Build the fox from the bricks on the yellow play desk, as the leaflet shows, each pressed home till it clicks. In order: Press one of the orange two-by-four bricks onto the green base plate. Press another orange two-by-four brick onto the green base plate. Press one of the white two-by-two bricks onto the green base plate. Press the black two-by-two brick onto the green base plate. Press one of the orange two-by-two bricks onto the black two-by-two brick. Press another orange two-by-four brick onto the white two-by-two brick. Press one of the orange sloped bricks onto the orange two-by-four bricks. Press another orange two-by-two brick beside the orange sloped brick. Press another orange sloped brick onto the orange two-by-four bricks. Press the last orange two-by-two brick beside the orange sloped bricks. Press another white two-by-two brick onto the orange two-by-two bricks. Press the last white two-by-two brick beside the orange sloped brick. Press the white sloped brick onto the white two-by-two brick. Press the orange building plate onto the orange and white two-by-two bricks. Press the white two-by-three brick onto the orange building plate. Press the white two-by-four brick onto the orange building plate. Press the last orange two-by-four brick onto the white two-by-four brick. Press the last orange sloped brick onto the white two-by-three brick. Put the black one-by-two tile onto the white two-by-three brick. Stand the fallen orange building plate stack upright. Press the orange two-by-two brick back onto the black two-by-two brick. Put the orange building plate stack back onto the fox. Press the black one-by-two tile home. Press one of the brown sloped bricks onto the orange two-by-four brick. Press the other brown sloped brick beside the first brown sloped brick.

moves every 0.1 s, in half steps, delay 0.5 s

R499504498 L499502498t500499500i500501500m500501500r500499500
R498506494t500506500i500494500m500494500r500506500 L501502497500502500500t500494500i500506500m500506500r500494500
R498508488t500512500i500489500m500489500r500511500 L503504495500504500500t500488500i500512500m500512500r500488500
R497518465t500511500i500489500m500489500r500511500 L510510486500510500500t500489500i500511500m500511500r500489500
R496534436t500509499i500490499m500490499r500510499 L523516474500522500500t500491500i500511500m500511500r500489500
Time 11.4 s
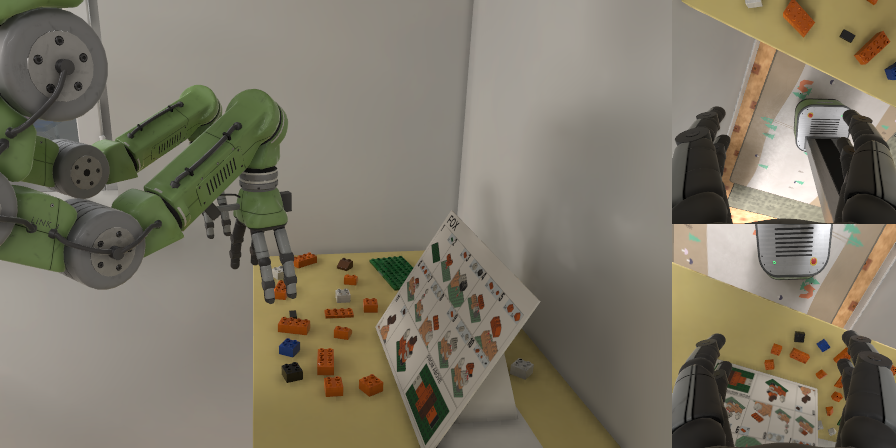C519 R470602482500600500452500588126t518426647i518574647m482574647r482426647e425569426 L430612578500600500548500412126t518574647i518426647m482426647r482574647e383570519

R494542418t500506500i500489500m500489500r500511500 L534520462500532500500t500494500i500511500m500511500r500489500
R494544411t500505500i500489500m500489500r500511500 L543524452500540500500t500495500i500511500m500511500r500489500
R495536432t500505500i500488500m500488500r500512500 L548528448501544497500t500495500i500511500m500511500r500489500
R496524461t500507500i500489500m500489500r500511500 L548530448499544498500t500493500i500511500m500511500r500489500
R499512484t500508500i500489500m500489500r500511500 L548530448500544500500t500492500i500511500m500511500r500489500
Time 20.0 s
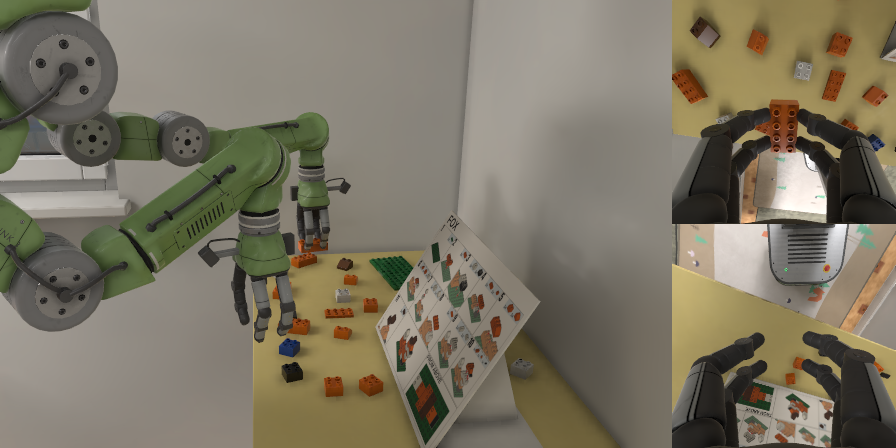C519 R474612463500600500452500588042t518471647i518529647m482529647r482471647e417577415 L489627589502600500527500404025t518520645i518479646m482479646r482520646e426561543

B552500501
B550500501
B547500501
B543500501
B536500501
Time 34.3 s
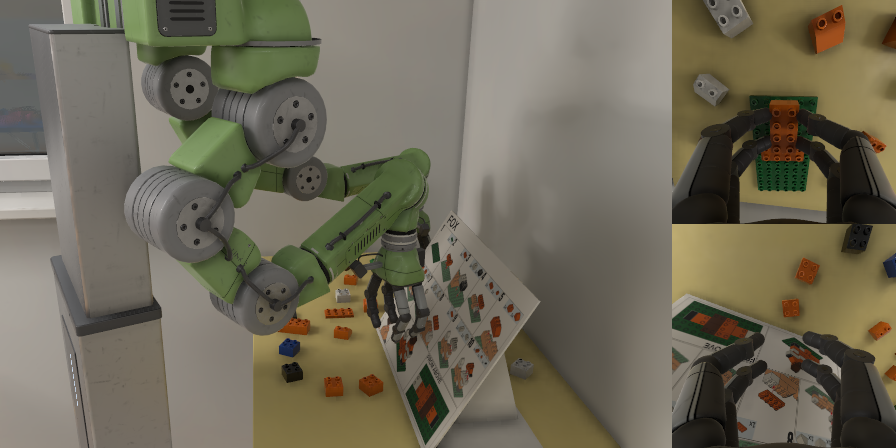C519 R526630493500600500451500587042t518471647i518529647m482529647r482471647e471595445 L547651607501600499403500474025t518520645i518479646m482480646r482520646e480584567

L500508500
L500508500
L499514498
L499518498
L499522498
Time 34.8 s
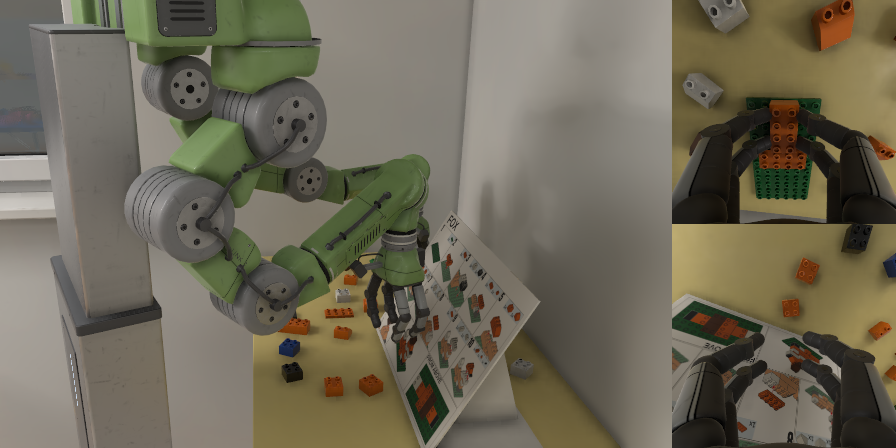C519 R526630493500600500451500587042t518471647i518529647m482529647r482471647e471595445 L547654607501600499403500474025t518520645i518479646m482480646r482520646e481585568

L499528498
L497532499
L497534499
hold
hold
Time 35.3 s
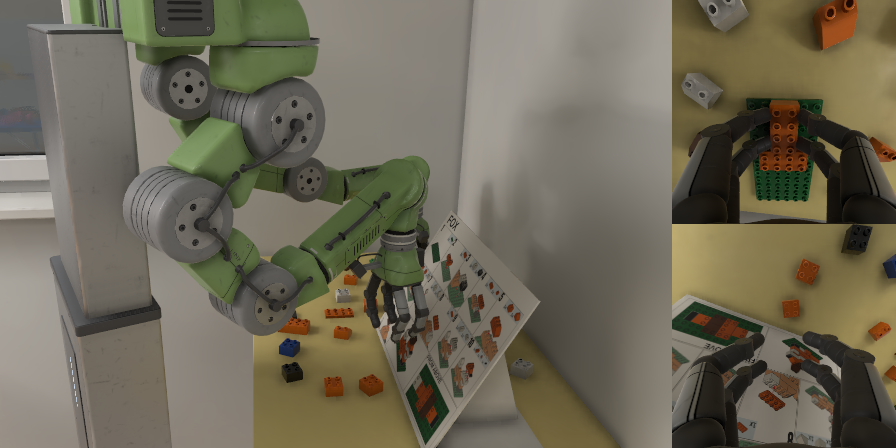C519 R526630493500600500451500587042t518471647i518529647m482529647r482471647e471595445 L547655607501600499403501474025t518520645i518480646m482480646r482520646e481585568

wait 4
L499526498t500485494i500522491m500522491r500477491
L499522498t500501500i500501500m500501500r500499500
L497516499i500499500m500499500r500500501
L497510499t500501500i500499500m500499500r500501500
L497502499t500501500i500499500m500499500r500501500
L497500499t500502500i500498500m500498500r500502500
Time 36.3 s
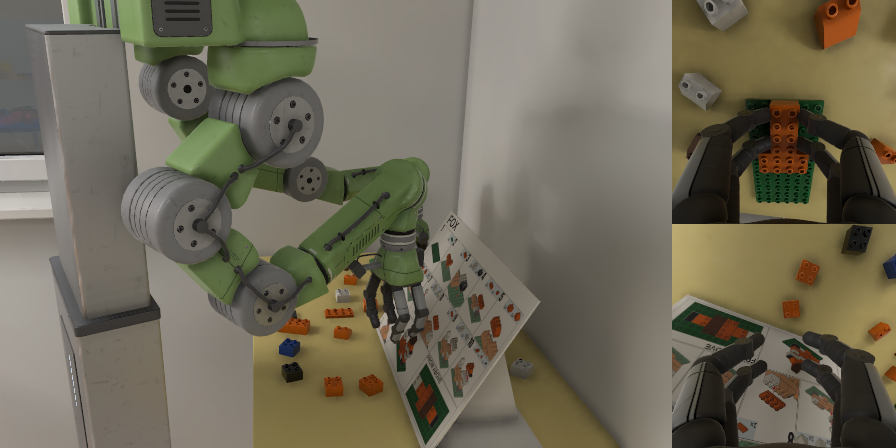C519 R526630492500600500451500587042t518471647i518529647m482529647r482471647e471595445 L547656607501600499403501474025t518520645i518480645m482480645r482521645e481585568

Lt500505500i500494500m500494500r500505500
L499498498t500505501i500494501m500494501r500506501
L500496500t500503501i500496501r500504501
L498492501
L490480501500504500500
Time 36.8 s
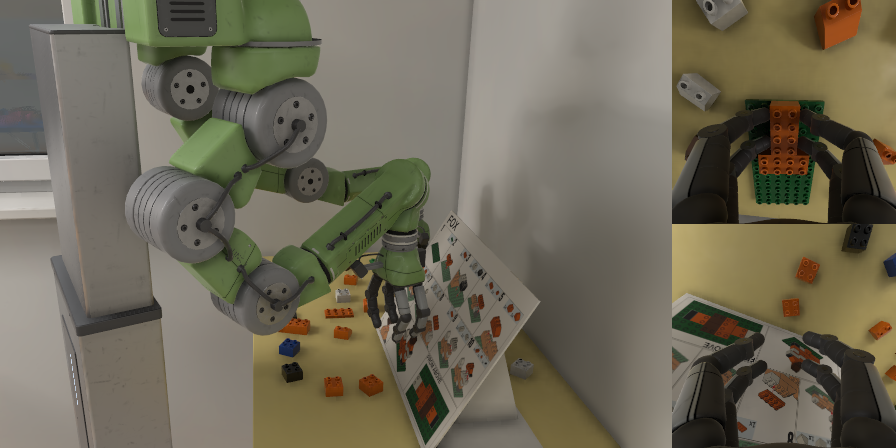C519 R526630493500600500451500587042t518471647i518529647m482529647r482471647e471595445 L547656607501600499403500474031t518524646i518477646m482477646r482524646e481586568

L478468503500510500500
L448468508503522501500
L420474511504536501500
L396484517504546501500t500501500
L382490519507552502500
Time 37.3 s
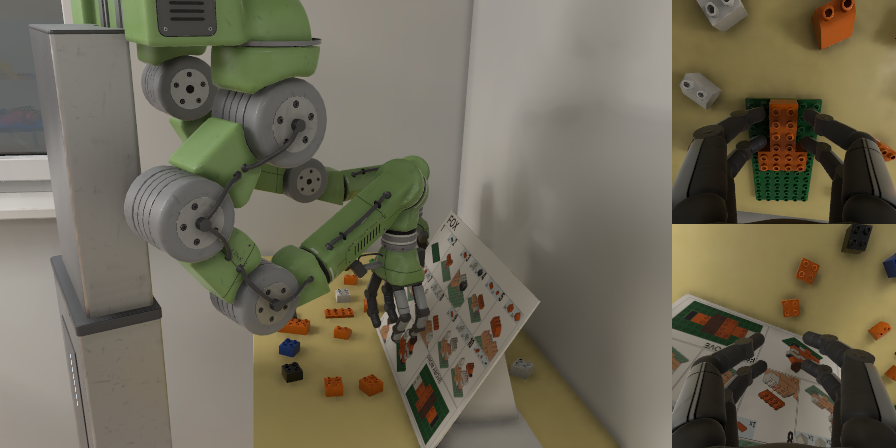C519 R526630493500600500451500587042t518471647i518529647m482529647r482471647e471595445 L546654607501600499403501474041t518528646i518471647m482471647r482529647e480586568

L378494521507554502500
L377494521507554502500
L377494521506554500500
L376496519506556500500
L376496519506556500500
